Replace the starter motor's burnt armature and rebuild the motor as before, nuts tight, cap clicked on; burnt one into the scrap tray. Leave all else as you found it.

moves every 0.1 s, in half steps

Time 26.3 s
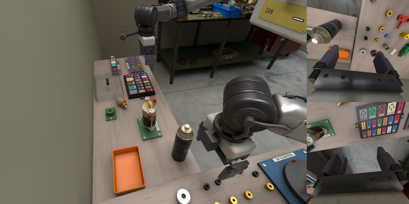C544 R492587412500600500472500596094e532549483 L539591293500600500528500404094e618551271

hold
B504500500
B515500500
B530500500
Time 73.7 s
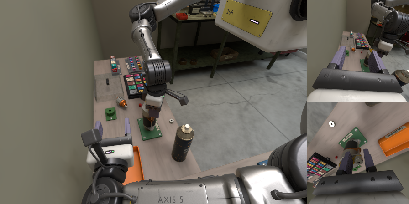C544 R503611347500600500471500404031e488548426 L474583310484500599599500516062e557553268

R495500489500600500500
R493500490500614500500
R492500492500616500500
R488500495500616500500
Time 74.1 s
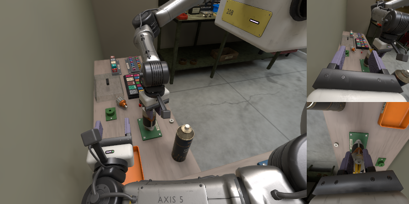C544 R502611345500600500414500449028e492555425 L474582310484500599599500516062e557553268

R487500497501616502500e513524501
R487500499501614502500e511522503
R488500501500614500500e514528506
R488500503500616500500e519532507
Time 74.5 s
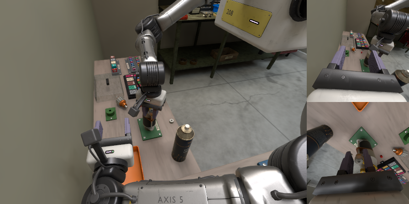C544 R499611345500600500410500544028e495560426 L474582310484500599599500516062e558553267

R491500505500598500472e517526508
R495502504500556500500
R499502502500504500500
R505500496500442500500
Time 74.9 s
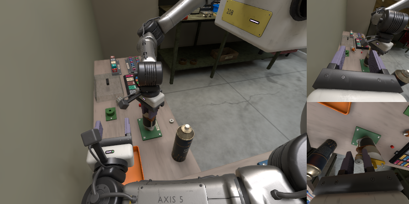C544 R498611345500600500424500566022e497564427 L474583311484500599599500516062e557553268

R509498493500400500500
R513498494500386500500
R513498496500384500500
R512498499500384500500e480464495
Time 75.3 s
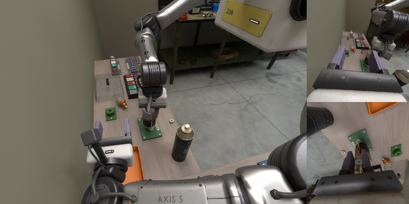C544 R501611345500600501401500485021e494558426 L474583311484500599599500516062e557553268

R513498503500386500500e481464497
R512498505500386500500
R510498507500384500500
R508498508500384500500
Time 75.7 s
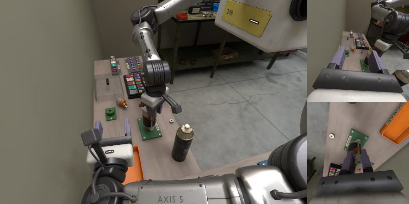C544 R503611346500600500448500415021e490551425 L474582311484500599599500516062e558553268

R507498509500402500510
R504498505500444500507
R502498499500496500500
R500498492500558500500
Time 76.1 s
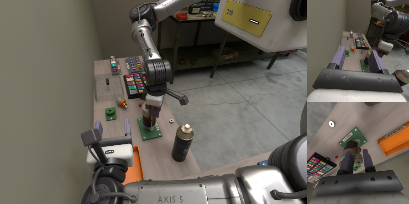C544 R503610347500600500471500404028e489548426 L474582311484500599599500516062e558553268

R495500489500600500500e510520497
R492500492500614500500e512524499
R490500493500616500500e515528500
R490502494500614500500e515528500
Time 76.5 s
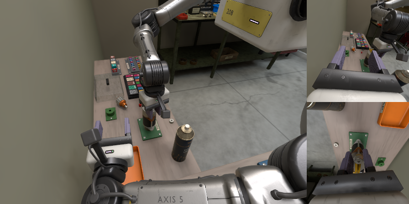C544 R502610345500600500409500459028e491554425 L474582310484500599599500516062e558553268

R488502495500614500500
R487500499500616500500
R487500504500616500500
R487500506500614500500
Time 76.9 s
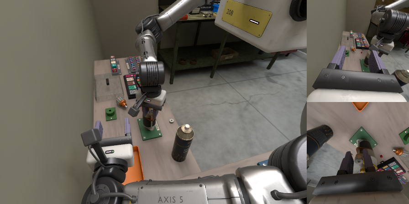C544 R499610345500600500410500544028e495561426 L474582310484500599599500516062e558553268

R491500505500598500472
R495500504500556500500e507512504
R500500500501504502500
R505500496501442502500
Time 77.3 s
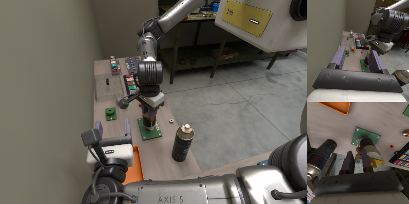C544 R498610345500600500429500570022e497564427 L474582310484500599599500516062e558553268

R510500493500400500500
R513500494500386500500
R514500498500384500500e479464493
R513500501500384500500
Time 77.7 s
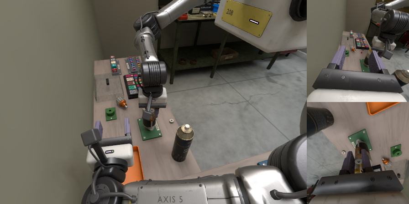C544 R501610345500600500401500486021e493557426 L474583311484500599599500516062e557553268

R513500503500386500500
R512500505500384500500
R510500507500384500500
R509500510500384500500
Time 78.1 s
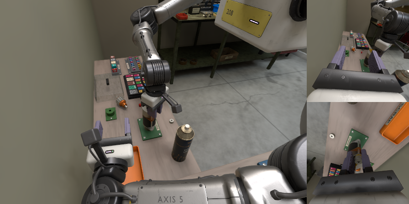C544 R503610346500600500439500421021e490551425 L474582311484500599599500516062e558553268

R505500509500402500510
R504500505500444500507
R502500501500478500500
hold
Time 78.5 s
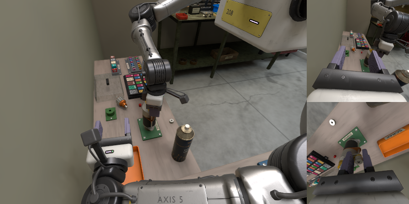C544 R504610347500600500483500401028e488548426 L474582311484500599599500516062e558553268

hold
hold
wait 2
R496500495500550500500e503504497
R493500490500598500500
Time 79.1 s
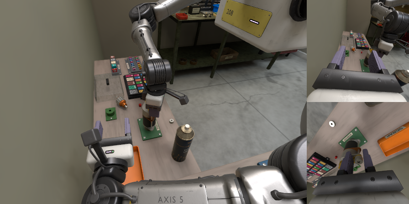C544 R503610347500600500478500402028e489549426 L474582310484500599599500516062e558553268

R493500490500614500500
R493500491500614500500
R490500493500614500500
R488502495500616500500
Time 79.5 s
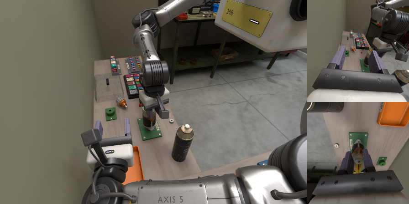C544 R501610345500600500407500463028e492555425 L474583311484500599599500516062e557553268

R487502499500616500500e514526504
R488500501500614500500e512524505
R487500504500616500500e514528506
R490500507500608500472
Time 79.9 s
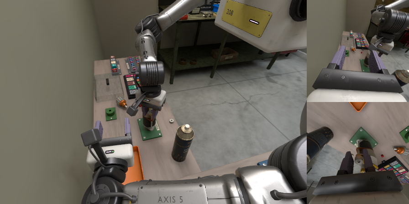C544 R499610345500600500412500548028e495561426 L474583311484500599599500516062e558553268

R493500506500570500500
R499500502500522500500
R503500497500458500500
R509500493500408500500
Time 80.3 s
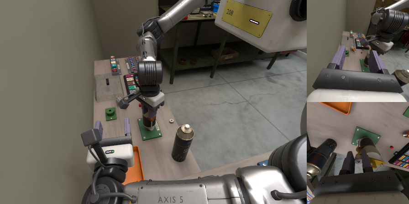C544 R498610345500600500422500562021e496563427 L474582310484500599599500516062e558553268

R511500495500388500500
R513500496500386500500
R513500501500386500500e482464495
R513500503500384500500
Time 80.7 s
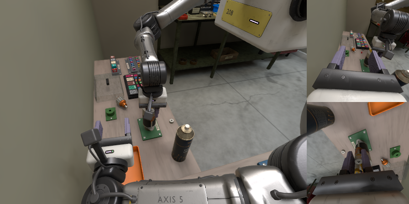C544 R501610345500600500402500482021e492556425 L474582311484500599599500516062e557553268

R512500505500384500500
R510500507500384500500
R507500509500384500500
R505500509500392500510
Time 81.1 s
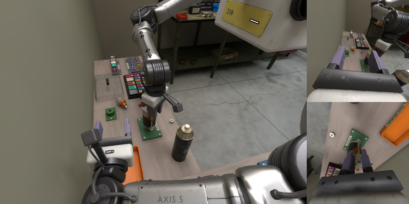C544 R503610346500600500452501412021e489550425 L474583311484500599599500516062e557553268

R502500506500432500507
R501500502500478500500
R498500494500540500500e501504498
R495500491500590500500
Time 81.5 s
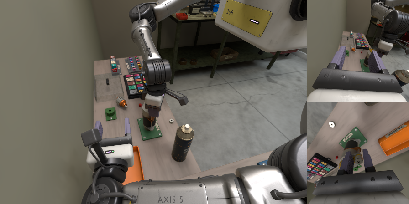C544 R503610347500600500468500405028e489548425 L474583311484500599599500516062e558553268

R493500490500612500500
R491500490500616500500
R492500492500616500500
R489500497500614500500
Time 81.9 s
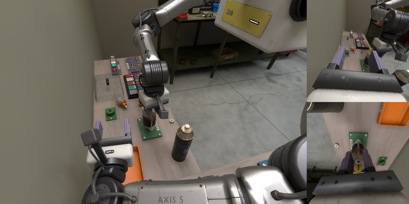C544 R501610344500600500407501463028e492555425 L474582310484500599599500516062e558553267

R487500499501614502500e514524504
R488500501501616502500e514524504
R488500503500616500500e516528506
R490502507500608500472e515528508
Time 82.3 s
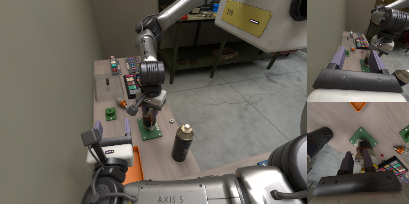C544 R499610345500600500412500548028e495561426 L474582310484500599599500516062e557553268

R493502504500570500500
R498500501500522500500
R503498497500460500500
R509500495500408500500
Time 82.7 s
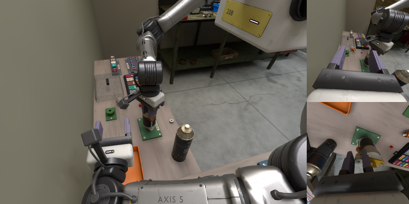C544 R498610345500600500428500569022e496562427 L474583311484500599599500516062e558553268

R511500495500388500500
R513500496500384500500
R512500499500384500500
R513500503500384500500e482466497
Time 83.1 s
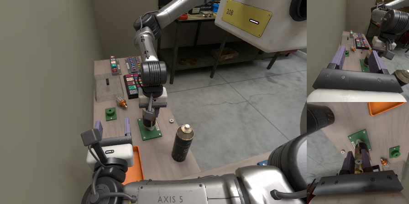C544 R501610345500600500402500481021e493556425 L474582311484500599599500516062e558553268

R512500505500386500500
R510500507500386500500
R508500508500384500500
R505500509500392500510
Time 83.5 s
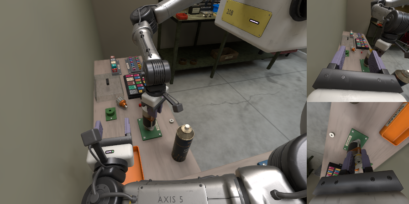C544 R503610346500600500452500412021e489550425 L474583311484500599599500516062e558553268

R504500505500430500507
R501500502500478500500
R498500494500540500500
R495500491500590500500e509518495
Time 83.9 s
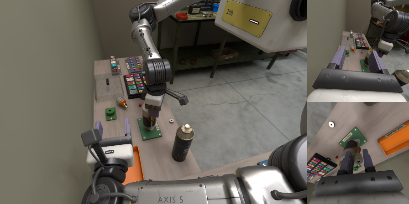C544 R503610347500600500468500405028e489549426 L474582310484500599599500516062e558553268

R493500490500612500500e512522497
R491500490500616500500e514526498
R490500493500616500500e515528500
R489500497500616500500e515530502
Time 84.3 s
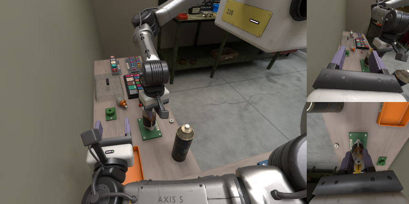C544 R501610344500600500407500463028e492554425 L474582310484500599599500516062e557553268

R487500499500614500500e514528504
R488500501500616500500
R488500503500616500500
R489500505500608500472
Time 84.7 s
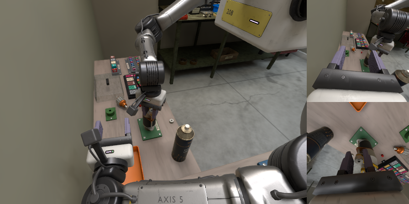C544 R499610345500600500412500548028e495561426 L474582311484500599599500516062e558553268

R493502506500570500500
R499502502500522500500
R503500497500458500500
R509498493500408500500e483470492
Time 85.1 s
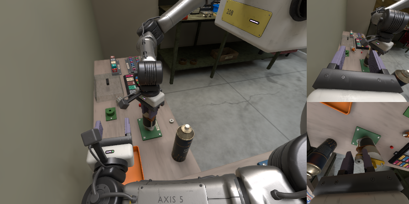C544 R498610345500600500422500562022e496563427 L474582311484500599599500516062e558553268

R510498493500388500500e481464491
R513498496500386500500e481466493
R512498499500386500500e484468494
R513498501500384500500e484470496
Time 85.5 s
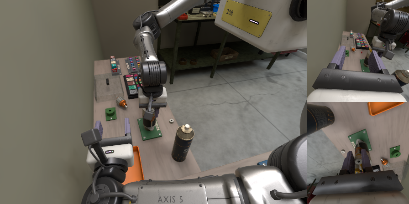C544 R501610345500600500402500482021e492555425 L474582311484500599599500516062e558553268

R511498503500384500500e485470498
R510498506500384500500e485470500
R508498508500386500500e486470502
R507498509500392500510
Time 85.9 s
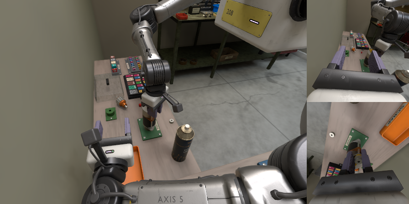C544 R503610346500600500451500413021e489549425 L474582311484500599599500516062e558553267

R504498505500428500507
R502498501500470500500
hold
hold
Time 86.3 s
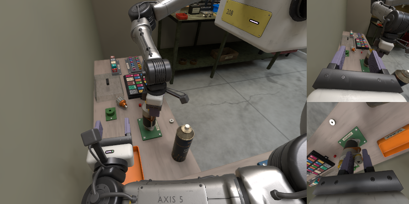C544 R503610347500600500483500401030e488547425 L474582310484500599599500516062e558553267

R500500500500500500500
hold
hold
hold
R497500497500550500500
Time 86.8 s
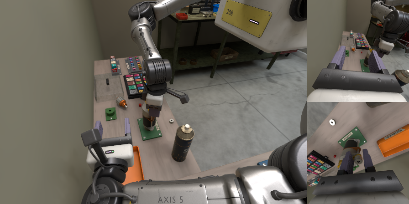C544 R503610347500600500483500401028e488547425 L474582310484500599599500516062e558553267

R493502491500598500500
R493502490500614500500
R491500490500616500500e512524499
R490500493500616500500
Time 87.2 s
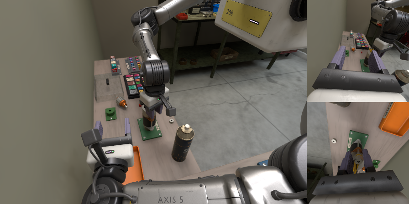C544 R502610345500600500424500435028e491553425 L474583310484500599599500516062e558553267

R489500497500614500500
R487500499500614500500
R488500501500616500500
R488500503500616500500
